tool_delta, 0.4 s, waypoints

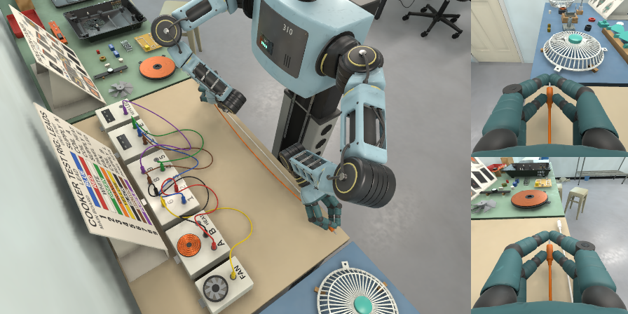R -84 843 970, -49 42 76, 84 0 54, 0, tips 18 -7 131, 19 6 131, -19 12 132, -19 -11 132. L 313 837 398, 50 48 -72, -82 0 -58, 0, tips 19 6 131, 19 -7 131, -19 -11 132, -19 12 132. Base. Camera 912, 3 80 60, 100 -4 0

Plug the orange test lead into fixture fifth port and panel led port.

R573440480488470537500t500504498i500493497m500490497r500509497 L540590382508468467501t500497499i500505498m500509497r500490496 B500500500
